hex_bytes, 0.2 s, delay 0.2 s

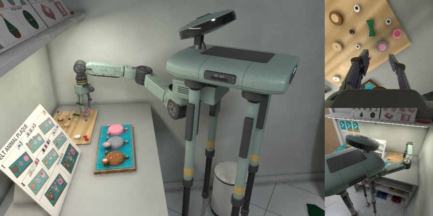R -457 672 1434, 1 100 -1, 54 0 84, 53. Base. Camera 752, 0 43 90, 100 -1 0

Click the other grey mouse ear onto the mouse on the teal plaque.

81B80A83F8087FE8078E9800800800
